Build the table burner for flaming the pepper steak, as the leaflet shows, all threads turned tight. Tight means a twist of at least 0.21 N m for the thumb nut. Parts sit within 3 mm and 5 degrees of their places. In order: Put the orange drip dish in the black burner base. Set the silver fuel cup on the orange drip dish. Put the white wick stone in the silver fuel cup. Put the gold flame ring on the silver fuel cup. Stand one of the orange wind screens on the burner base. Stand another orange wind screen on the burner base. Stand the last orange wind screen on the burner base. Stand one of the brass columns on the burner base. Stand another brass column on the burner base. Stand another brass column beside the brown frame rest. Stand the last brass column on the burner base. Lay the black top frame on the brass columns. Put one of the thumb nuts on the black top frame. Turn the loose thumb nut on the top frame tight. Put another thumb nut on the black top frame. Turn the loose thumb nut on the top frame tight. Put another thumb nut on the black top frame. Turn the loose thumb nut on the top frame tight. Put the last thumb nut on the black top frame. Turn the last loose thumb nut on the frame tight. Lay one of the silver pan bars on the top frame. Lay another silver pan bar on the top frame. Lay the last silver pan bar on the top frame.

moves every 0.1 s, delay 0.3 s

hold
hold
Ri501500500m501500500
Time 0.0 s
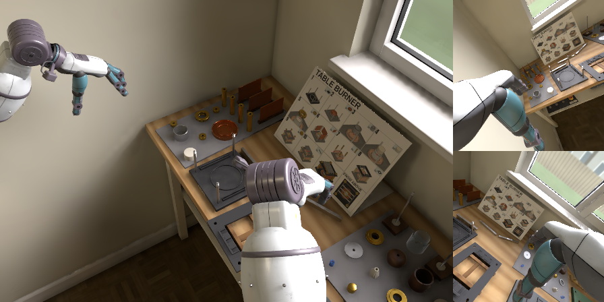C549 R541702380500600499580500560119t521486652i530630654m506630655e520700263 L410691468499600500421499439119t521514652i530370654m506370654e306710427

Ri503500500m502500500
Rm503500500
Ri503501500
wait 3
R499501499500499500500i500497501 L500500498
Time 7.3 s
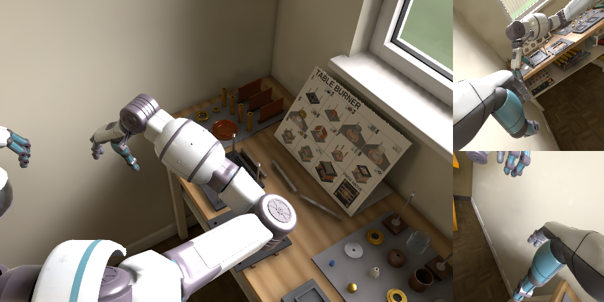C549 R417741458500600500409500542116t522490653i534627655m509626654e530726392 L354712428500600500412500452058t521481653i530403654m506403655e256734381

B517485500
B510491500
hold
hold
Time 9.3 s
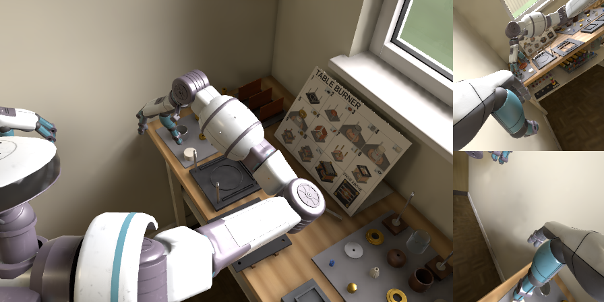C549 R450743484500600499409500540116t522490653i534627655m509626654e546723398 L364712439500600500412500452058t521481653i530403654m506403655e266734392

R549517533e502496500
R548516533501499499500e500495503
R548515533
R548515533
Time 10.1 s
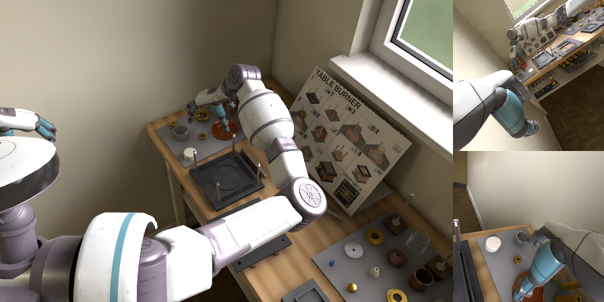C549 R489755511500600500408500539116t522490653i534627655m509626654e545721400 L364712439500600500412500452058t521481653i530403654m506403655e266734392

R508511505501500499500
R502504501
hold
hold
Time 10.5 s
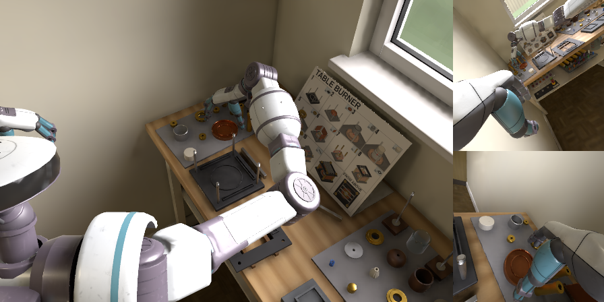C549 R499761518500600499408500539116t522490653i534627655m509626654e542721403 L364712439500600500412500452058t521481653i530403654m506403655e266734392

hold
R499503500500496500500
R498506499500492500500
R498512498500490500500
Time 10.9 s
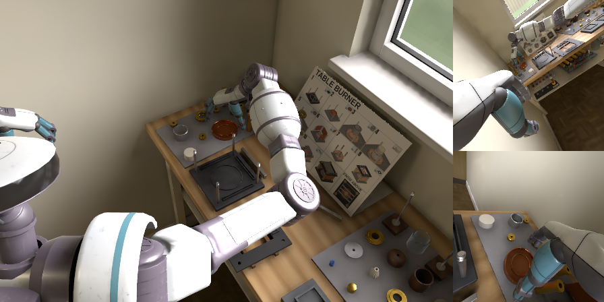C549 R499761517500600500408500539116t522490653i534627655m509626654e542722403 L364712439500600500412500452058t521481653i530403654m506403655e266734392

R498516498500490500500
R499518498500493500500
R499515499e498502501
R500509500
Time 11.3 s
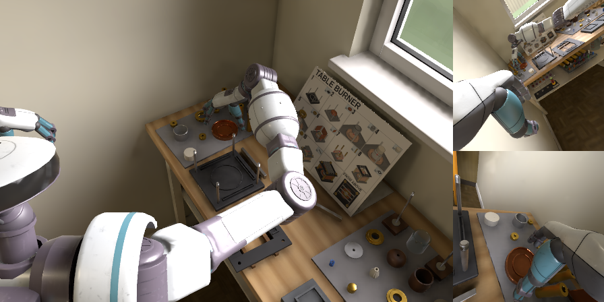C549 R499766517500600500404500528116t522490653i534627655m509626654e539723405 L364712439500600500412500452058t521481653i530403654m506403655e266734392

hold
hold
hold
R500501500
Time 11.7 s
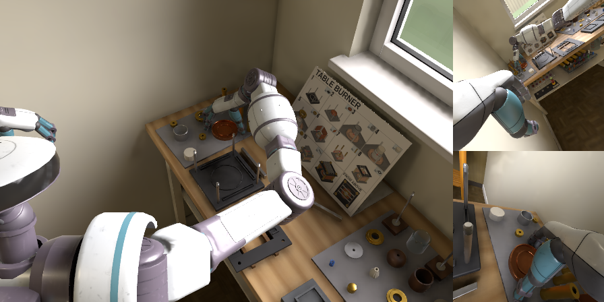C549 R499770517500600500403500525116t522490653i534627655m509626654e539723405 L364712438500600500412500452058t521481653i530403654m506403655e266734392

R500502500
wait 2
R500500500m501501500
Rt500502500i500498500m500498500
R500499500t500505500i500495500m500495500
Rt500505500
Rt500505500i500496500m500495500
Rt500505500i500496500m500495500
